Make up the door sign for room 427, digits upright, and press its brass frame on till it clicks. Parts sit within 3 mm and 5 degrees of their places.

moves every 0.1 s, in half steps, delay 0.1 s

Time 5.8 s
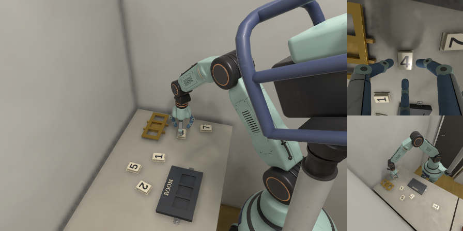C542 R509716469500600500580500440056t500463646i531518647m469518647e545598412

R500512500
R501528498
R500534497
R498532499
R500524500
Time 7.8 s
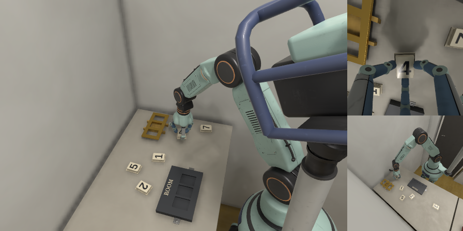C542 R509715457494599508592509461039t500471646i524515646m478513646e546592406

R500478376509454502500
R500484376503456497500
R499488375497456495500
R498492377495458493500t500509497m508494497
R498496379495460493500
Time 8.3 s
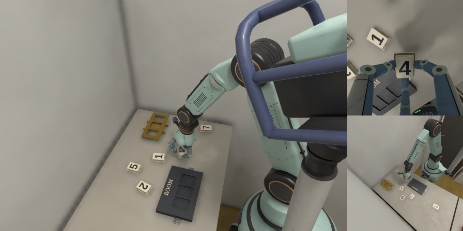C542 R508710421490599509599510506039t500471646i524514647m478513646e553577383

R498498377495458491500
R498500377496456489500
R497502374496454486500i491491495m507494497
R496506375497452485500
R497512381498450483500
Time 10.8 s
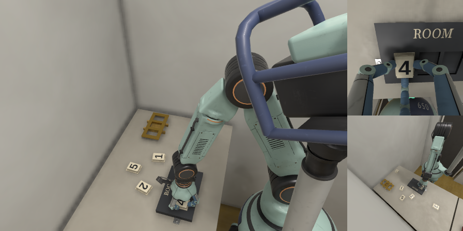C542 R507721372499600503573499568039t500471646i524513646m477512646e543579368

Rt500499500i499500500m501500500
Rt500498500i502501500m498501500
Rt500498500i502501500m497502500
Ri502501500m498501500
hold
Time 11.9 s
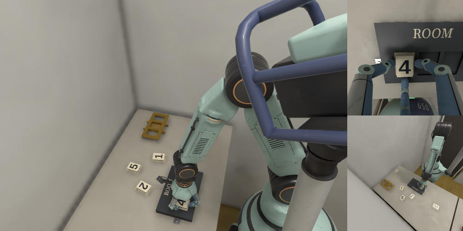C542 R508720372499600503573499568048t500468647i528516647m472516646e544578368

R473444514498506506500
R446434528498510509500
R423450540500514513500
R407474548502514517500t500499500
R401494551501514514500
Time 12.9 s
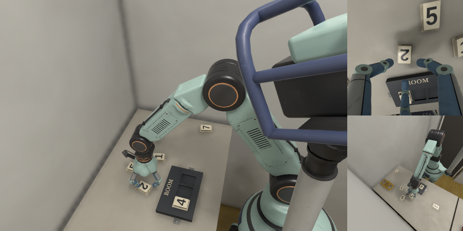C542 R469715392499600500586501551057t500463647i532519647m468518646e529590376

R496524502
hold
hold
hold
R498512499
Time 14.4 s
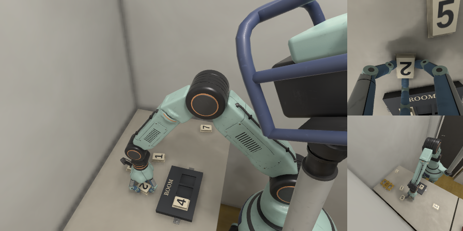C542 R468725391500600500587500550041t500473649i525516649m476515648e523596378

Rt500509495i488491493m510494494
Rt500509496i489492495m509494496
Rt500507497i491492496m507496497
R500488500502492501500m506496498
R503468500500478503500
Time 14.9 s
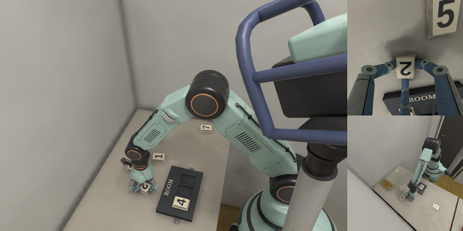C542 R468725392500600500586500551040t500472647i525516647m477514646e522596378

R510456498502456504500t500509498i491492496m507495498
R520456498505430509500t500510497i489491495m508495497
R529462496508412512500
R537470496511408512500i489490495
R541478494511410509500m508494497
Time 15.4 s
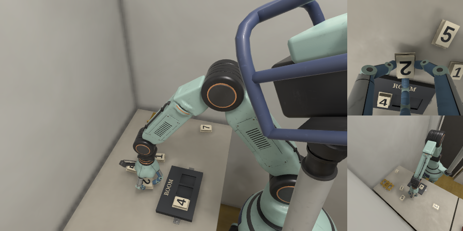C542 R474714391490599503537500593039t500472647i525515647m478514646e534585375

R543482494513410506500
R543486494514410501500
R546488494514408496500
R546490494514406493500
R548492495512404492500
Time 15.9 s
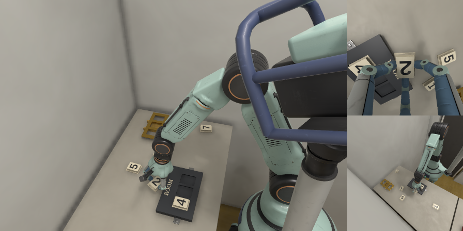C542 R486710389486599505454489588039t500472647i525515647m478514646e545578373

R548496495510406490500
R546498494508408491500
R543498494506410489500
R543502494505410491500
R542504496502406491500
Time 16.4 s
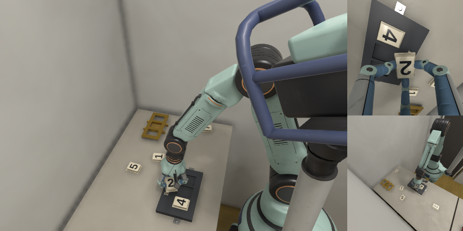C542 R497710388491600502405490530039t500472647i525515647m478514646e550576372

R541506494501404493500
R538508495499404494500i489489494m506494497
R531512497500404497500
R523518498500420500500
R511524499502446501500i490490495
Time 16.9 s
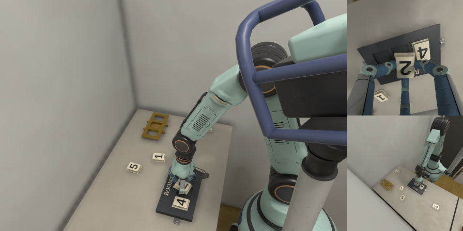C542 R507713386495600496419494442039t500472647i525515646m477513646e552575373

R504524501502468501500
R502518501500486500500
R500510500
hold
hold
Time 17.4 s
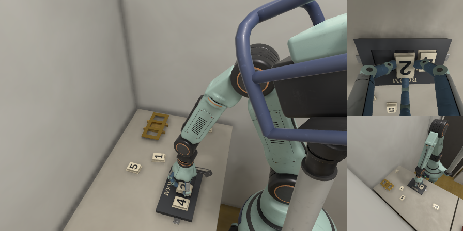C542 R508717386495600496428494431039t500472647i525515647m477513646e549577375

hold
R500510500496502499500i490489495m505495498
R499520502493504496500
R499520502
R500512500
R503504500
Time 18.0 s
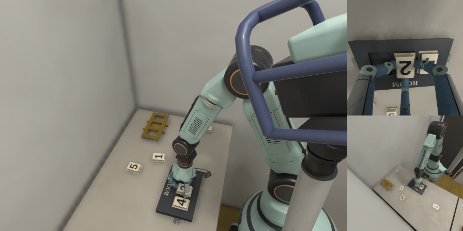C542 R508720386497600493427493432039t500472647i525514647m477513646e545579377

R506502502
R502502501502500494500
R498504499505500491500
R497504497505500494500
R498502499503500497500t500508498i493492497m504497499
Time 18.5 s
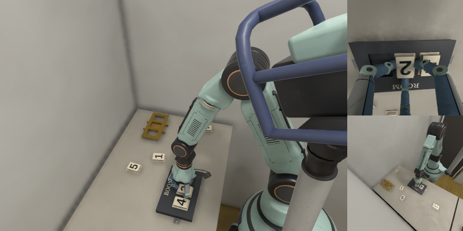C542 R508721386500600494427496432039t500472647i524515646m477513646e544580377

R500502500501500498500t500503499i498497499m501499500
Rt500499500i501501500m499500500
Rt500497500i503502500m497501500
R500500500t500496500i503501500m497502500
hold
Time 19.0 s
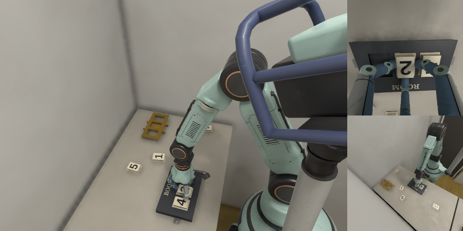C542 R508721386502600496426498432044t500470647i527517647m475514646e543580377

Ri501500500m499501500
hold
hold
Rt500499500
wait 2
R500482500
R502460507t500496500i504502500m495502500
R513442541503496505500m495503500
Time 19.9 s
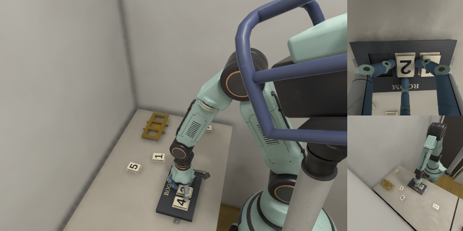C542 R508719386502600496426498432048t500467647i528517647m474516646e547578376

R528438580510492510500
R539452607514490511500m498501500
R542470619515492510500
R543482628515492510500m499500500
R543490628515494507500
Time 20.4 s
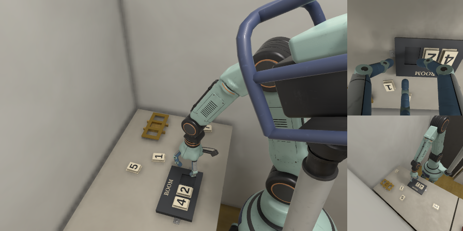C542 R517706411492600505431498427057t500463647i532519647m469518646e561573377

R544496629513494503500
R544500629511494499500
R543504631513492497500
R543508628511492496500
R543512628504494493500
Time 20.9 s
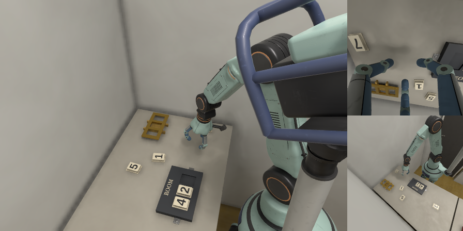C542 R528706445490598514437504423057t500463647i532519647m468518646e561577391

R543520628495494491500
R540532625486492489500
R536544617480492486500
R525548580483494489500
R511544537492496494500
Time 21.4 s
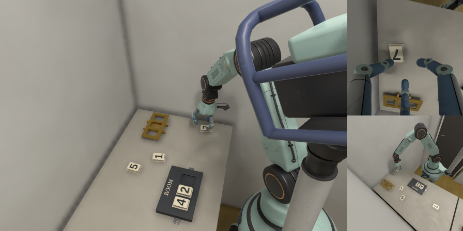C542 R539713477498600502443501418058t500463647i532519647m468518646e559593416

R502526510
R502510501
hold
hold
R500512497
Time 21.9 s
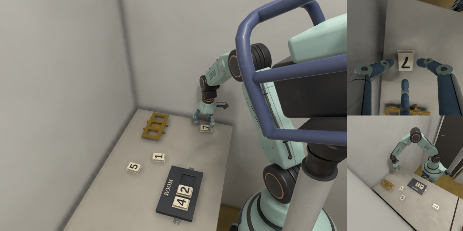C542 R540718480500600500444500417058t500463647i532519647m468518646e558596419

R500522497
R501526498
R500524500
R500520500
R500514500t500507500i494497500m505497500
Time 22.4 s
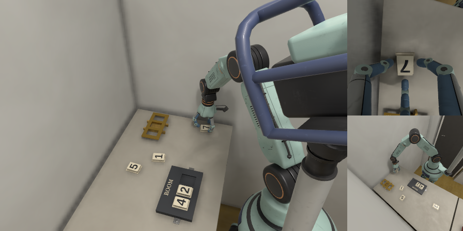C542 R540723479500600500444500417058t500463647i532519647m468518646e557599421

R500508500t500513500i489494500m510494500
R500504500t500513500i489494500m510494500
R500502500t500513500i489493500m510494500
Rt500503498i496497498m503499499
Rt500506496i491494495m507496496
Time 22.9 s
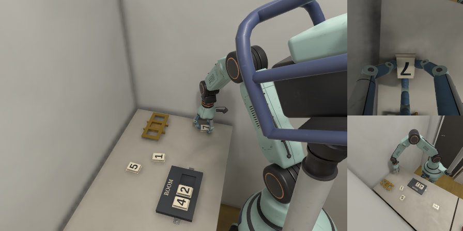C542 R540725480500600500444500417041t500473649i526516649m475514648e557599421

Rt500510495i487491493m511494494
R500498497
R499476492502502501500
R494452479506502502500t500508497i490492496m508495497
R482444444515504507500t500507498i492493497m506496499
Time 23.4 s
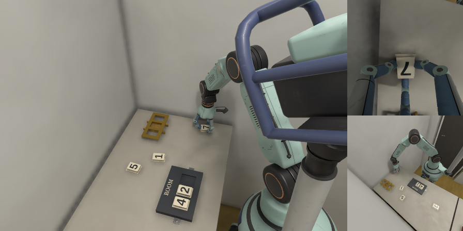C542 R540723479500600501443500418040t500473647i525515647m476514646e558598420

R469450408520508511500
R463462387514510511500m506496498
R461474383506508508500t500508497m507496497
R461482383499506504500t500509497i490492496m508495497
R462488386495506503500t500510496i489492495m509495496
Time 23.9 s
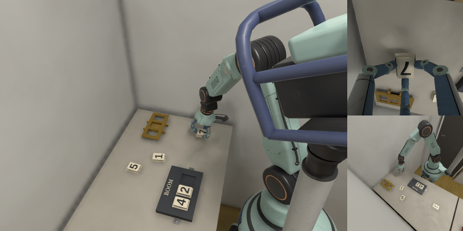C542 R532712456493599513438506422040t500472647i525515647m476514646e559581398

R460492385492506501500i488491495m509494496
R460494385488506498500
R457498382486506499500
R459502386486508499500
R460506387484508497500
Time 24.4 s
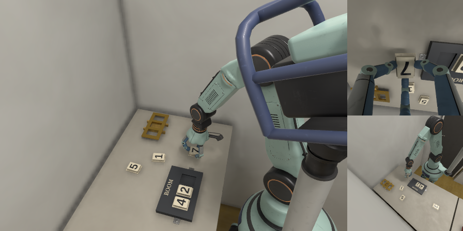C542 R520709421493600506432500426040t500473647i525515647m476514646e558575381

R462512392481508498500
R471524419484506497500
R483532455490504500500
R491526482
R497516495497502500500
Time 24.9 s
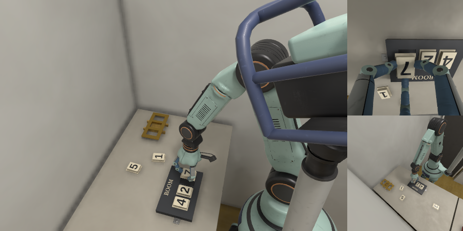C542 R513714400495600496428494431040t500473647i525515647m476514646e553576379

hold
Ri489490495
hold
hold
R499512502496500499500
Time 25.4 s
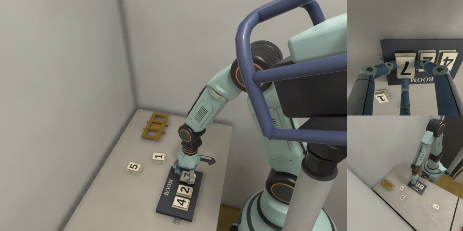C542 R513716399495600495428493431040t500473647i525515647m477514646e551577380

R496524502491500498500
R497522503
R499512502
R504504501
R506502502
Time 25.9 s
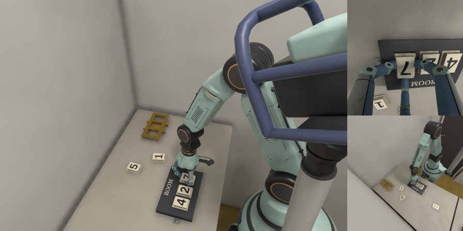C542 R512720400496600491428491432040t500473647i525515647m477514646e547580384

R502502501504500495500
R498504499506500492500m507495497
R497504497506500492500
Rt500507498i492493497m506496498
Rt500503499i497498499m502499499
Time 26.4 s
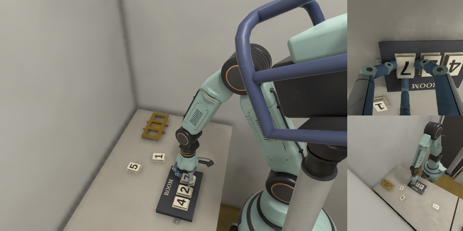C542 R512721400500600495427497431040t500473646i525515647m477513646e545581383

R500500500t500499500i501501500m499501500
Rt500497500i503502500m497502500
Rt500497500
hold
hold
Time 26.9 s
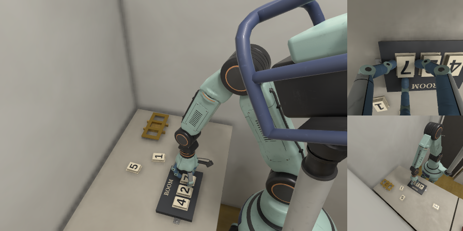C542 R512721400500600495427497431047t500469647i528517647m474515646e545581383

hold
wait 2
R500482500
R499462504500504500500t500494500i504502500m495502500
R489440530505524504500t500482500i515508500m485509501
R478432559509544508500t500472500i524513500m475515501
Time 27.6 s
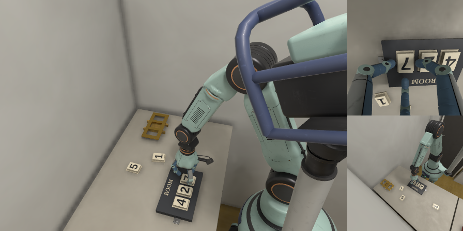C542 R511714402499600496422497437060t500461647i533519647m468518646e551577380

R468442587513554513500t500470499i526515499m473516500
R462460603515554520500t500480499m481511499
R459474611517550524500
R460484609515546523500
R459490611510544519500
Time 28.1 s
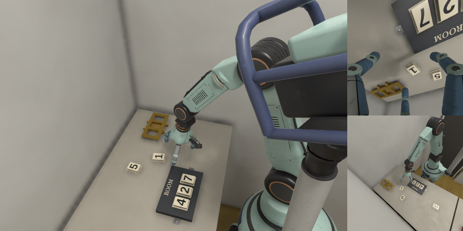C542 R502703427485598511404488475119t500432646i558534646m442534647e555576382

R456494614507544516500i501500500
R454498620505544517500m499500500
R454502620503546518500
R455508618500544513500
R456512614492544506500
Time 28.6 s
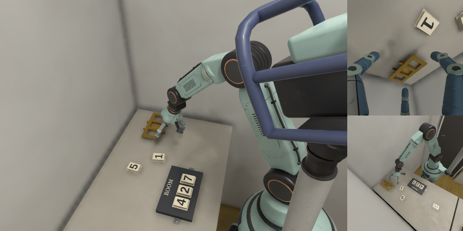C542 R489702461478595523405473519121t500431646i559534646m441534646e547586397

R453518614483546499500
R455524608476544491500
R463528589475540487500
R471530570476536485500
R476530558479532485500
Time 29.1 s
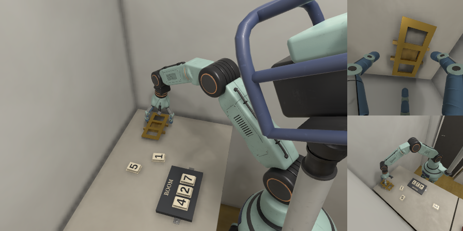C542 R480708485491599510418487555121t500431646i559534646m441534646e536607415

R483534543483528489500
R491538524491522492500
R495526509497512497500
hold
R499500502502500501500
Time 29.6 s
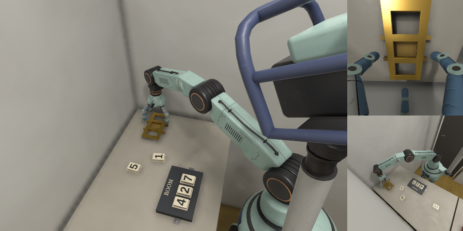C542 R478716492500600499430501571121t500431646i559534646m441534646e530634426

hold
R500500500
R500508500
R500518500
R500526500
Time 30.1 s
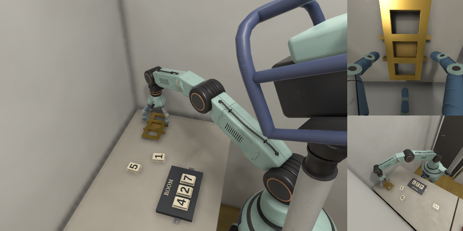C542 R478718493500600500430500571121t500431646i559534646m441534646e530635426

R500526500
R499520502
R499514502t500503500i497499500m503499500
R500510500t500513500i489494500m511494500
Ri489494500m511494500
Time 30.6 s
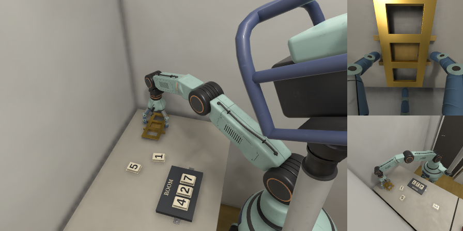C542 R477723493500600500430500571112t500436646i556532646m444532646e529637427

R500502500i489494500m511494500
Rt500496501i497498501m502498501
Rt500502501i491494501m509494501
Rt500509501i484490500m516491500
Rt500513500i483489499m517491499
Rt500513500i485490499
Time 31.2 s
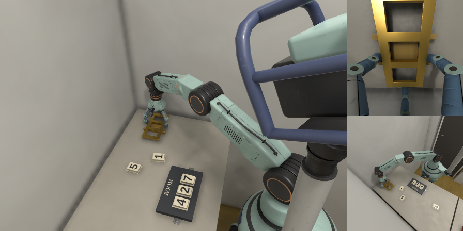C542 R477723493500600500430500571102t500438647i549529647m450528647e529638427

Ri485489499
Rm514492499
hold
R501478496502500501500i486488499m514491499
R502450491503500503500
R508440478509500508500
R517454457517502514500
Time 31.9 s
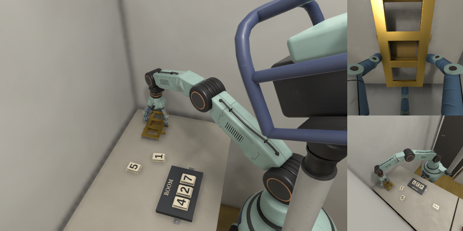C542 R478717492498600502430497571100t500438647i550528647m452527647e530632425

R521462442519502518500
R523466437519500518500i486488499m512491499
R534472414519500518500
R546474387516500518500
R550478373507500511500
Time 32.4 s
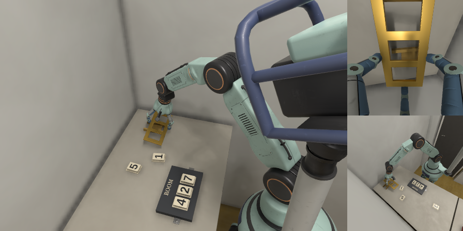C542 R485707470480595522433470568100t500438647i550527647m452526647e542593404

R548486371497500503500
R548494371490500497500i486487499m512492500
R546498375486500491500
R544500376483500489500
R545504379482500488500
